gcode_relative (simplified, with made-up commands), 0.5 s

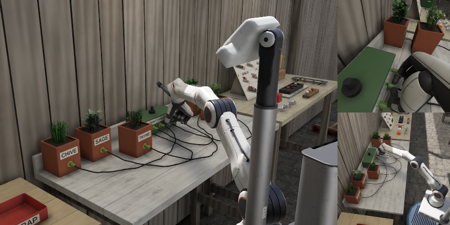R 911 -213 886, 39 23 -89, 32 -94 -11, 0, tips 21 51 154, 25 81 158, 9 63 89, -14 61 80, -32 60 72. Base. Camera -608 769 1573, 80 -51 -33, -54 -84 0

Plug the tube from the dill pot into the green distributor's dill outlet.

G91 G1 X-2.0 Y-0.7 Z-0.6 A0.3 B-0.2 C0.6 S11.5
M100 (thumb) 2.9 -2.6 0.5
M100 (index) -0.5 9.5 -1.7
M100 (middle) -0.5 -1.3 14.2
M100 (ring) 0.7 -4.2 11.4
M100 (little) 1.2 -3.8 11.0
